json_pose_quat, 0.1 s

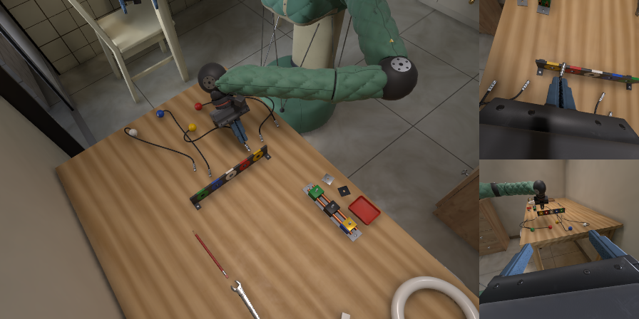R 681 -247 949, 35 92 -15, 93 -32 18, 110. L 769 435 837, 7 59 -80, 99 -13 0, 4. Camera 1079 893 1642, -27 -43 -86, -74 66 -10
{"right": {"position": [0.681, -0.247, 0.949], "rotation": [0.319, -0.582, -0.489, -0.567], "gripper": 0.110}, "left": {"position": [0.769, 0.435, 0.837], "rotation": [0.208, -0.714, -0.627, -0.233], "gripper": 0.004}}

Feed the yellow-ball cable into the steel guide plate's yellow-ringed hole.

{"right": {"position": [0.681, -0.247, 0.948]}, "left": {"position": [0.754, 0.416, 0.827], "rotation": [0.225, -0.683, -0.655, -0.231], "gripper": 0.000}}
